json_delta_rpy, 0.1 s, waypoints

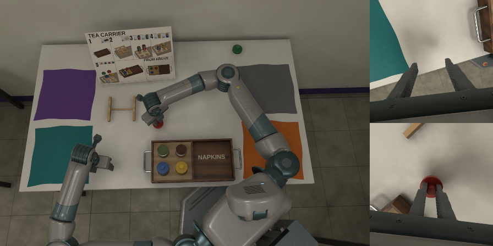R 614 -18 54, 0 0 -100, 8 -100 0, 21. L 570 315 158, 0 0 -100, -74 -67 0, 67. Base. Camera 170 171 1417, 24 -20 -95, -64 -77 0

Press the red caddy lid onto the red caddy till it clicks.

{"right": {"position": {"x": -1.0, "y": 0.1, "z": 48.2}, "rotation": {"roll": 0.1, "pitch": 0.3, "yaw": -0.4}, "grip": 0.00}, "left": {"position": {"x": -0.2, "y": 0.5, "z": -0.1}, "rotation": {"roll": 0.4, "pitch": 0.2, "yaw": 0.2}}, "base": {"forward": 0.1, "left": 0.0, "turn_left": 0.0}}
